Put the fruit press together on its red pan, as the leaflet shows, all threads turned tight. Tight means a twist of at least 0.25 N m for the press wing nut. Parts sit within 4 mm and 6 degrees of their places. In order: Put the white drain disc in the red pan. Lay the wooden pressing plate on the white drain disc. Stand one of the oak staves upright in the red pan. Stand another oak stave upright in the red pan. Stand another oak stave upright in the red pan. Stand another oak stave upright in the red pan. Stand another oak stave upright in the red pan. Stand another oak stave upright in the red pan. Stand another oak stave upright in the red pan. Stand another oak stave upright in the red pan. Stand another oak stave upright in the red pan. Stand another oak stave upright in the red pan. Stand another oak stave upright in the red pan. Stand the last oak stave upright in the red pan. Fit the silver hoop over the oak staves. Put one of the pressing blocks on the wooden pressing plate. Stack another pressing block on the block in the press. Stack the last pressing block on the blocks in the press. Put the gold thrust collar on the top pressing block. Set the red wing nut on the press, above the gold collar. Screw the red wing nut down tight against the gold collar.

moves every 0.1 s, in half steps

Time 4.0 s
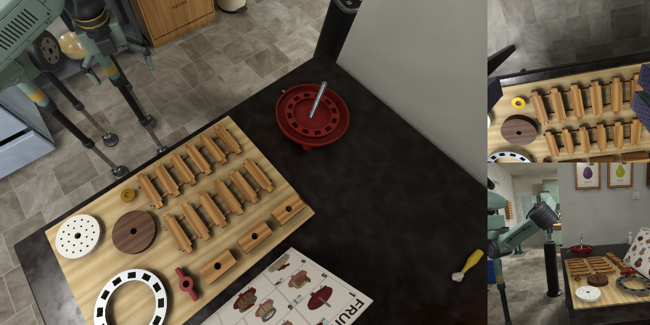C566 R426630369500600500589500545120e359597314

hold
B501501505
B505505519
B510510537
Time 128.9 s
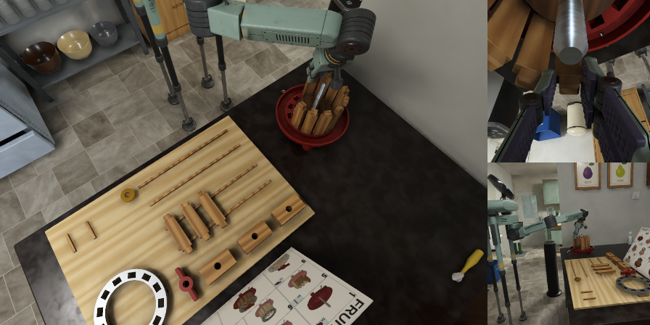C566 R557655392495591540401500487025e478613402

R493480494498498499500
R482460483492498500500
R451462456476492496500
R421482432460486494500
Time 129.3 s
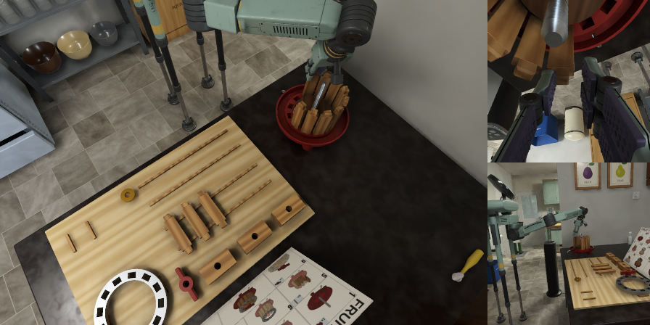C566 R553649388495594533401500485025e474609403

R403498413453484492500
R399506410451484489500
R403514413452484487500
R398520414452482485500e363508510
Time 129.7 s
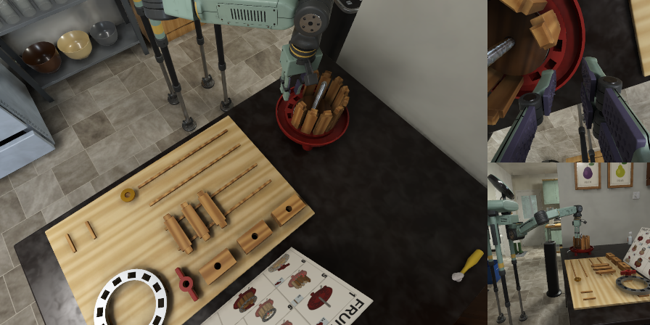C566 R533651370500600499404500474025e449602404

R400524416452484485500e365534512
R404528415455484484500e366542521
R404530415455484482500e370542532
R404530415456484480500
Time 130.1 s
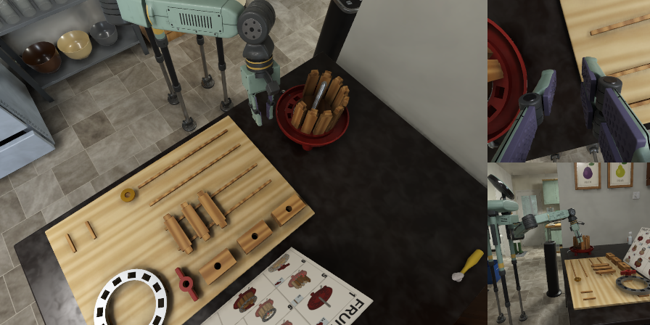C566 R513656353513594468408500462025e422610408

R404534417456484480500
R406534418457484481500
R406534418458486479500
R406534418458486477500
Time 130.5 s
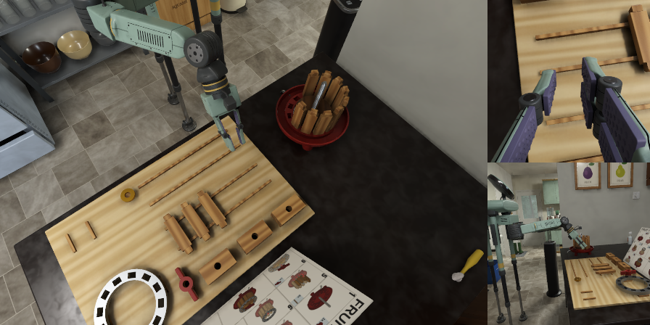C566 R495662338528579446412500453025e398624419

R406536416461484475500
R408538416461484473500
R408542416463486474500
R418548427467488475500
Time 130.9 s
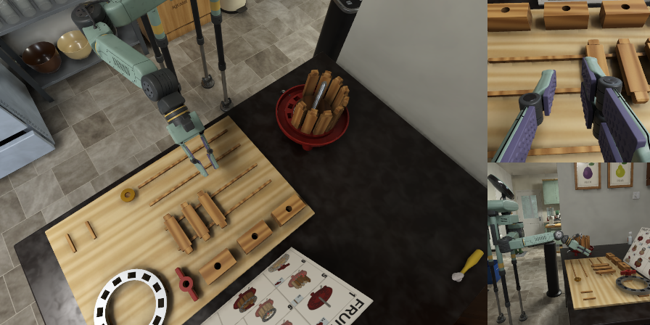C566 R474670320549553431418500442025e386645431

R445554449477492484500
R472560474488496491500
R494540492
hold
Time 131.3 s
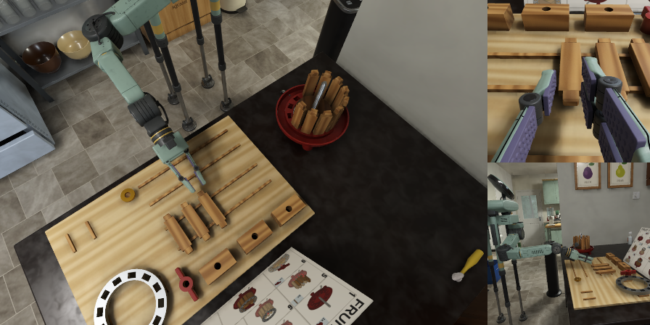C566 R467679313556541428421500439025e386658435

hold
hold
R500502500500500500500
hold
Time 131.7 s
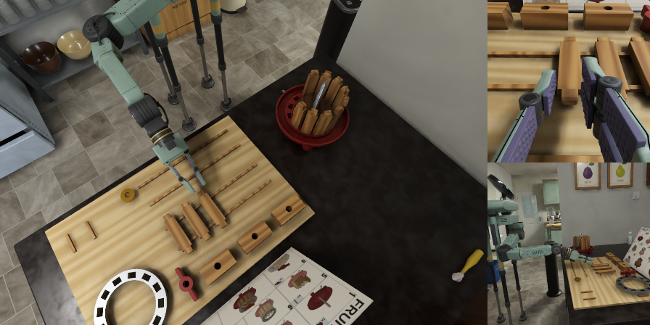C566 R467680313556541428421500439025e386658434

R501508498500500500506
R502520494
R504532493
R506536491
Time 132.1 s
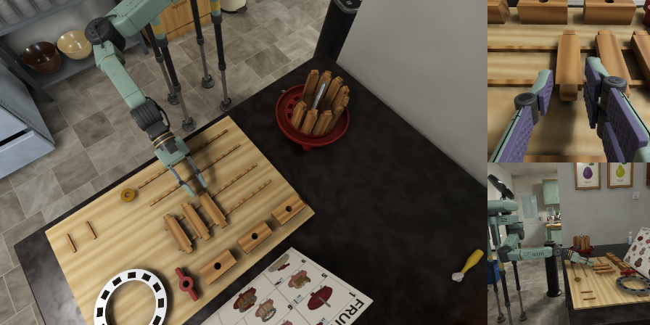C566 R467684312556541428421500439031e387659434

R506530493
R503520495
R501512498
R501506498
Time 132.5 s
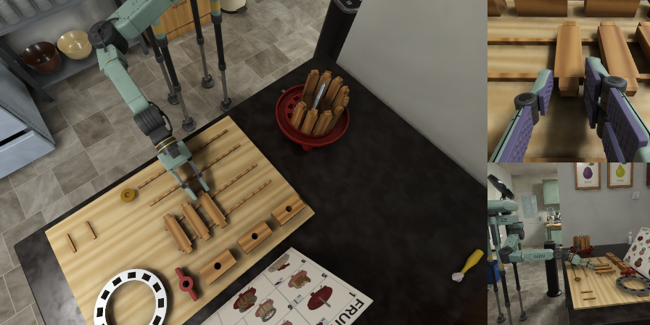C566 R468688311556541428421500439031e388662433

hold
R500500500
hold
R500500500500500500469
hold
R500500500
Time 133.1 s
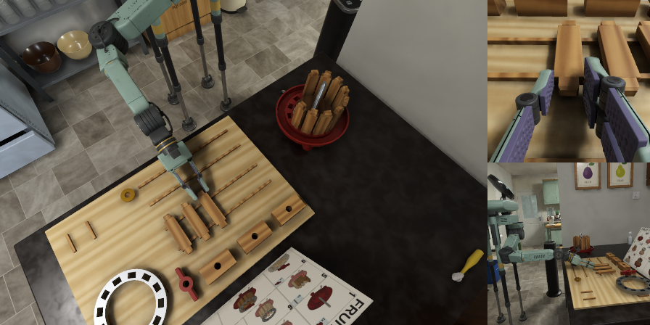C566 R468688311556541428421500439029e388662433

hold
hold
hold
hold
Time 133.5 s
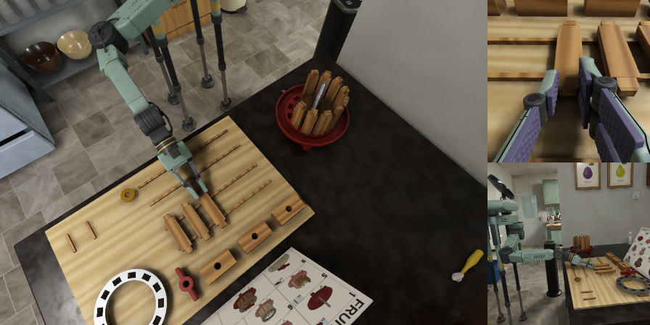C566 R468688311556541428421500439019e388662433

hold
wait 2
R500474500
R501450502501496502500
R507436512508478508500e502468484
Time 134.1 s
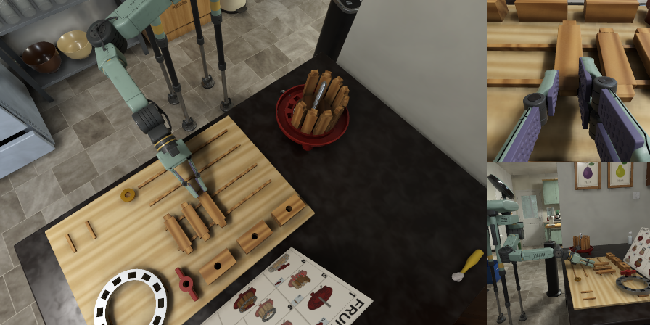C566 R468685311556541428421500439019e387659433

R516440525515458514500e516474471
R525440531519442522500e530464454
R536440536520428528500
R548440539518422534500
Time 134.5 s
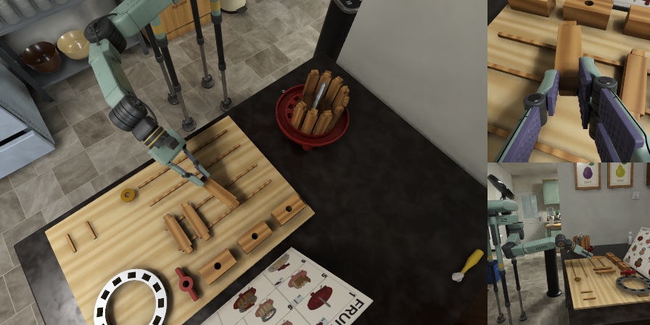C566 R472672316570558458449499414019e393651424

R557440542515420537500
R565440544510420540500
R569444545505420538500
R576446549498420539500e635404440
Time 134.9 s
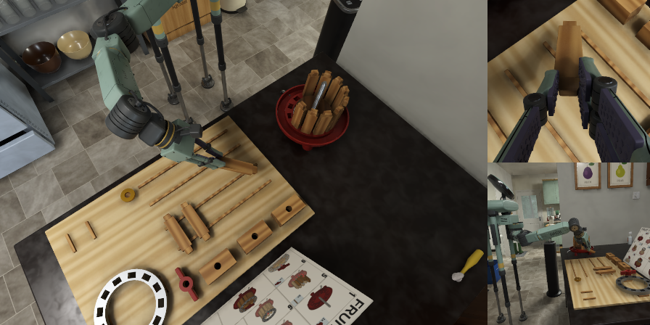C566 R484660325563577501503500400019e415633407

R581450554492420539500
R584454559486420540500
R588460566482420537500
R591466573477420533500
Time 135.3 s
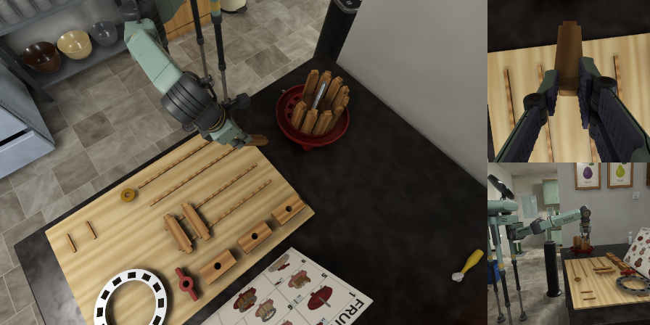C566 R501651337533592522556500417019e439617400

R589472581474422530500
R585476586469424525500
R586480592468424521500
R580484597465422514500
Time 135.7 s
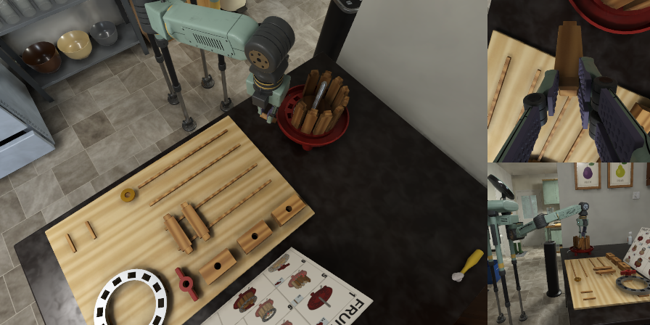C566 R519646354504599511591500459019e448609401

R577488603465422509500
R566494602464424503500
R564496605463424499500e489492503
R558498604465426493500e482504499
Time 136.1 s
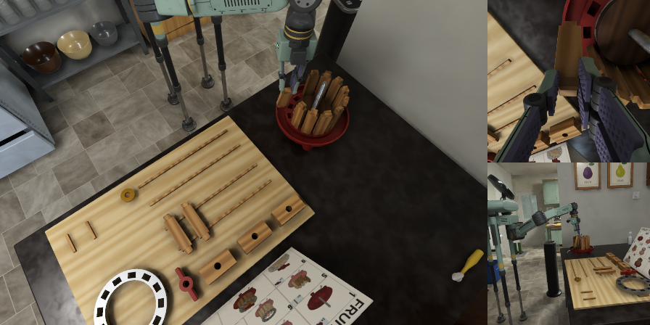C566 R532644373500599488600501506019e447604403

R549498597468428490500
R539502580472434487500
R529508555481448487500
R521510532488464491500
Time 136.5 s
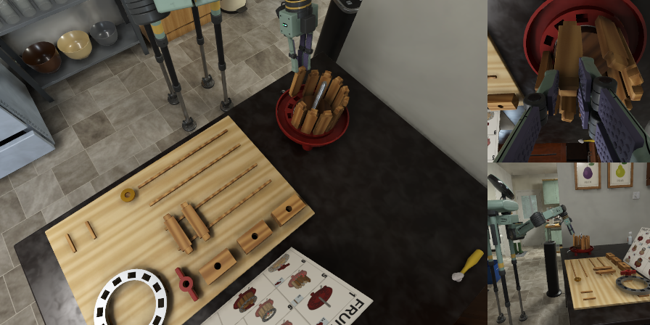C566 R541644391517593469585502552019e442606403

R510506511495482495500
hold
hold
hold
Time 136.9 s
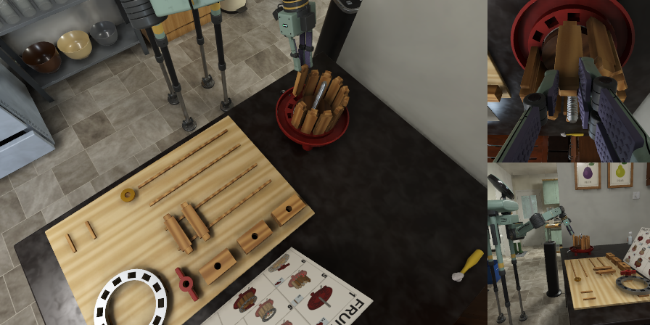C566 R543645393525591468579501562019e440608403

R503508503
R507516504500502500500
R509522504
R507524504
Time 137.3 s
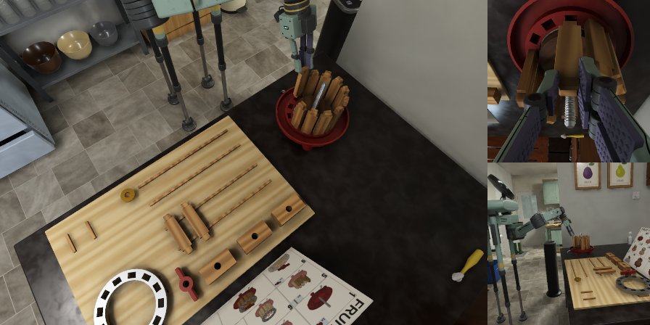C566 R544648394524591468579501561019e441608402

R504522501
R500518500
R500518500
R500518500
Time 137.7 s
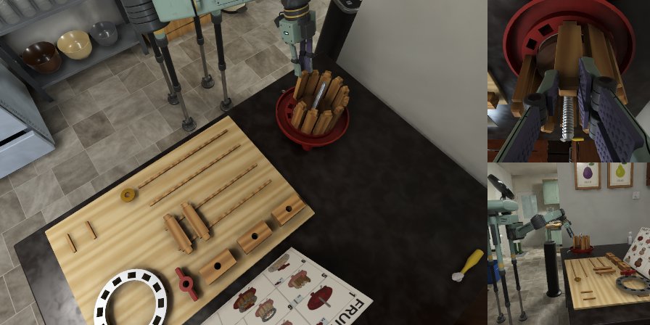C566 R545652394524591468579501561019e441610402

R500518500
R500516500
hold
R500504500
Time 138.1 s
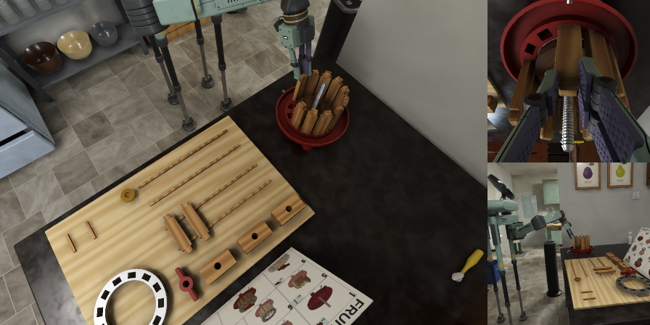C566 R545655394524591467579501561019e441611401

hold
hold
R500502500500500500510
R500502500500500500506
hold
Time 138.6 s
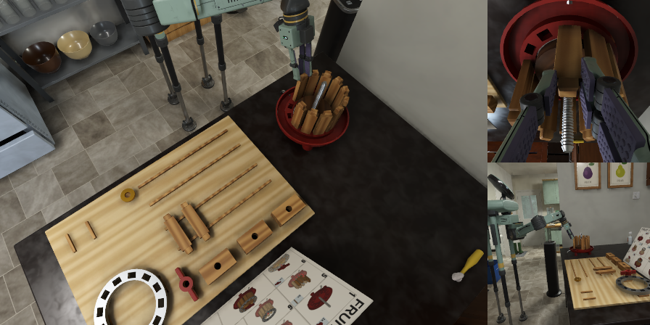C566 R545655394524591467579501561025e441611402

hold
hold
hold
R495478495503506503500
R486458484507516506500
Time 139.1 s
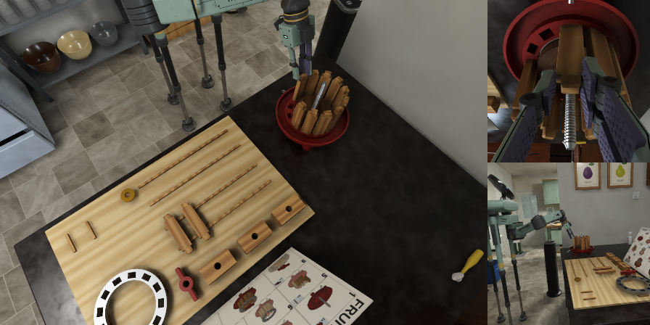C566 R544653393522592468581501559025e442611402

R462454455518542511500
R437472424531568514500
R421484405540584512500
R417494404543586509500
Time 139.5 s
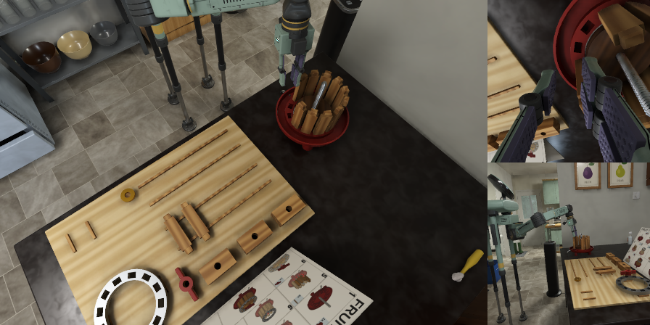C566 R531647378503599484599500516025e443606403

R416500404543588503500
R416510404542586497500
R414518408540584490500
R414524409537584485500
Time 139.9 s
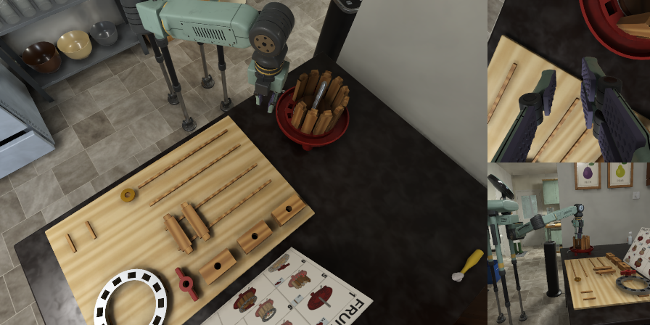C566 R514649359506599513590500457025e440611402

R412528411535584478500
R412532411532584473500
R411532413526582470500
R411534415521584466500
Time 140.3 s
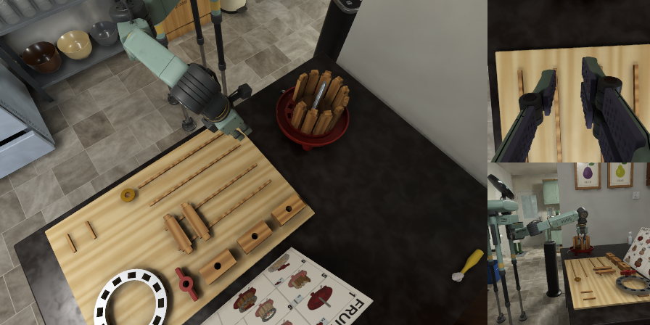C566 R496655342536591522551501414025e430621402

R412534417514586460500
R408534416509588457500
R408534416501588455500
R410536419495590455500
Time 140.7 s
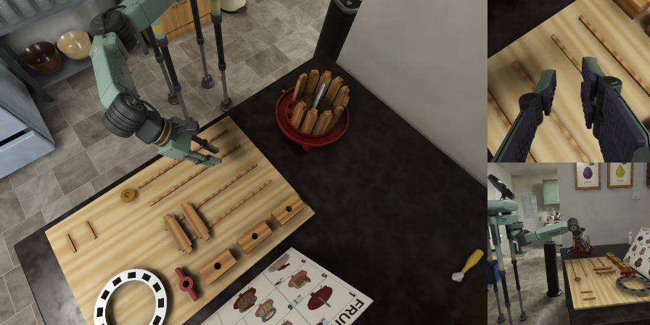C566 R477663325567574494491500400025e410634410

R411536419489592456500
R412538417482592456500
R419542421475588462500
R427546429471582468500
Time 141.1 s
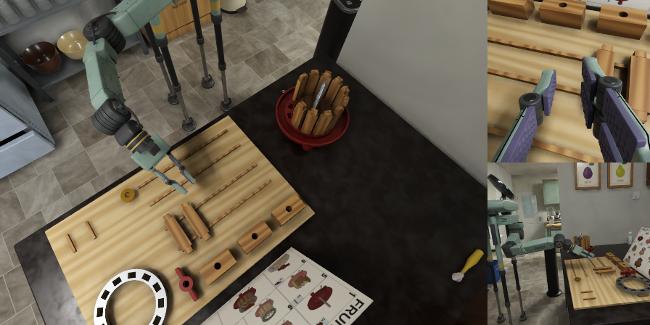C566 R460672308565551443434501425025e391652426

R456550455476554479500
R480550480486526490500
R499534496494508498500
hold
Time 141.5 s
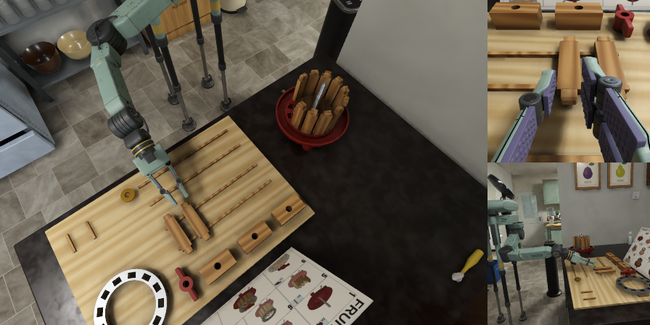C566 R455680304556541428421500439025e388660432

R502500501
hold
R502502501500500500506
R503514497
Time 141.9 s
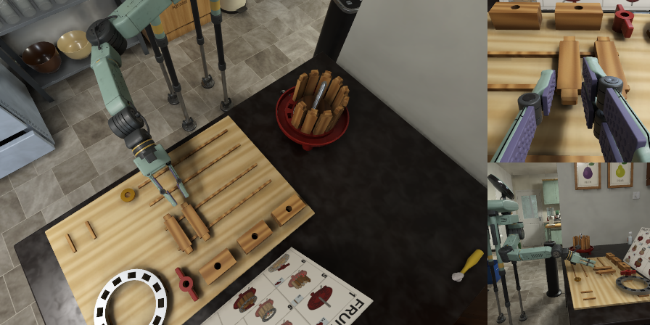C566 R455680304556541428421500439029e388660432

R503526495
R504534493
R504532493
R504526493
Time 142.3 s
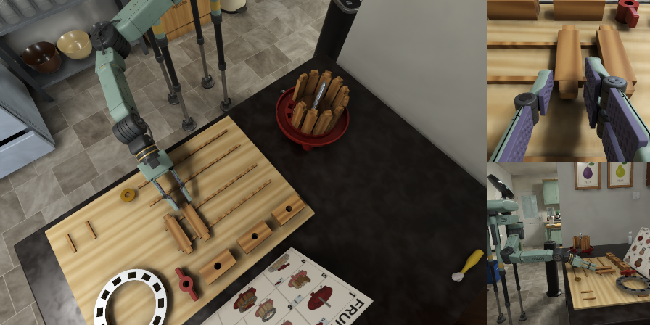C566 R456687302556541428421500439031e390663432

R503518497
R502510499
hold
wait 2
R500500500500500500469
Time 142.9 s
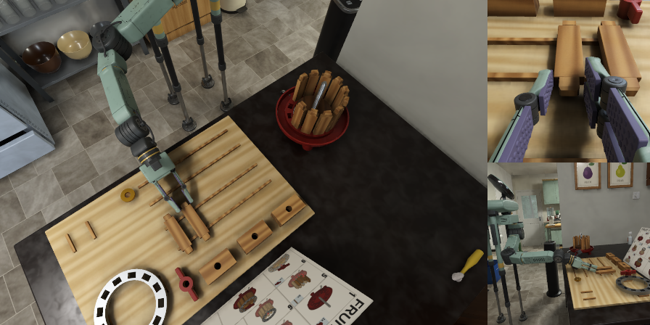C566 R456688302556541428421500439031e391664431

hold
hold
hold
hold
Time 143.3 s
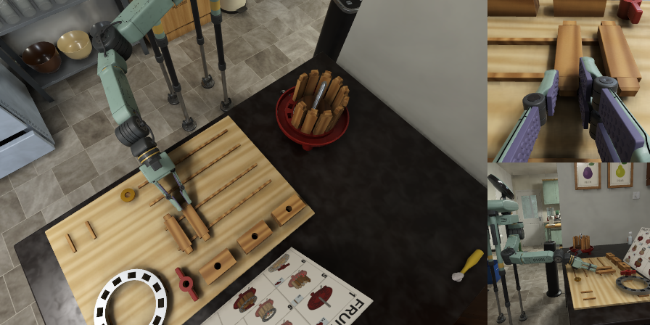C566 R456688302556541428421500439020e391664431

hold
hold
hold
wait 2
R499474502
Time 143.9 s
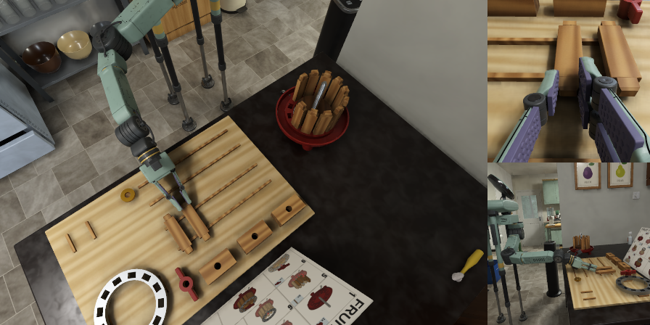C566 R456688302556541428421500439019e391664431

R506448508504494501500
R530436535510470509500
R560442565516444519500
R585450586518424525500
